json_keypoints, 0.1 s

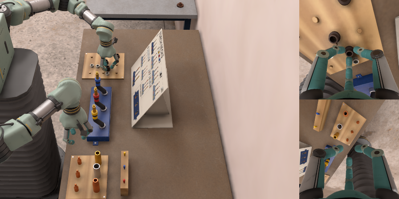R 422 -337 259, 0 0 -100, -100 0 0, 34, tips 0 -26 147, 22 13 146, -22 13 146. L 498 317 30, 0 0 -100, 100 0 0, 24, tips 0 21 146, 17 -10 146, -17 -10 145. Base. Camera 627 -1221 1375, 5 69 -72, 100 -3 3
{"right": {"points": [422.8, -337.0, 379.0, 449.7, -336.8, 258.9, 395.3, -336.7, 259.1], "thumb": [0.0, -25.6, 146.5], "index": [21.6, 12.7, 146.3], "middle": [-21.5, 12.7, 146.3]}, "left": {"points": [497.8, 317.2, 150.1, 520.1, 316.7, 30.1, 475.7, 316.5, 30.1], "thumb": [0.0, 21.1, 146.0], "index": [17.3, -9.9, 145.6], "middle": [-17.0, -9.7, 145.5]}, "base": [0.0, 0.0, 0.000]}

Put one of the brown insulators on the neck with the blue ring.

{"right": {"points": [422.9, -337.0, 378.9, 449.8, -336.9, 258.9, 395.3, -336.7, 259.0], "thumb": [0.0, -25.1, 146.3], "index": [21.8, 12.4, 146.0], "middle": [-21.8, 13.2, 146.0]}, "left": {"points": [497.8, 317.9, 149.9, 523.2, 317.6, 29.9, 472.6, 317.3, 29.9], "thumb": [0.0, 23.1, 147.0], "index": [20.4, -12.0, 146.5], "middle": [-20.0, -11.7, 146.5]}, "base": [0.1, -0.1, 0.000]}
